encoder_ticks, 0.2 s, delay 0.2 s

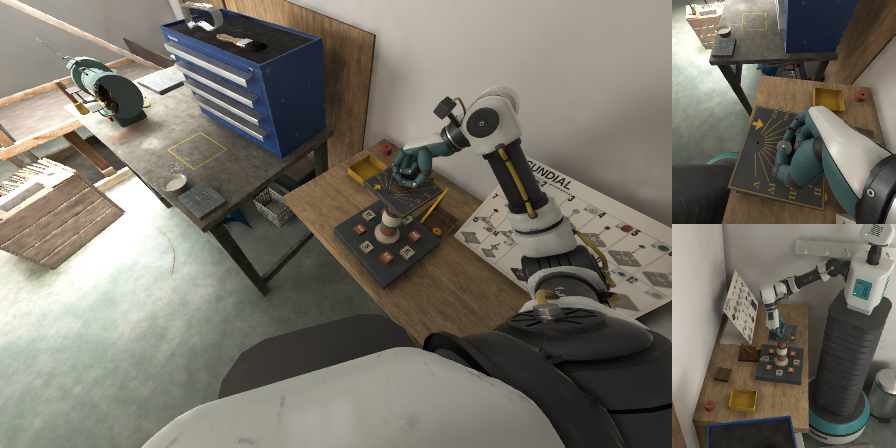R joints 21 51 119 81 -98 34, 411 -278 265, -36 41 -84, 93 23 -28, 8, tips 18 30 107, 18 61 107, 6 45 65, -10 42 58, -22 41 52. Torso joints 437. Base. Camera 62 -23 679, 55 -14 -82, -25 -97 0
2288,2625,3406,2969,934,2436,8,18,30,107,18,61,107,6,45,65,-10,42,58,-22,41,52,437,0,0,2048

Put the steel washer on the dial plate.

2288,2627,3406,2971,935,2436,4,18,32,105,19,57,106,6,45,65,-10,41,58,-21,41,52,437,0,0,2048
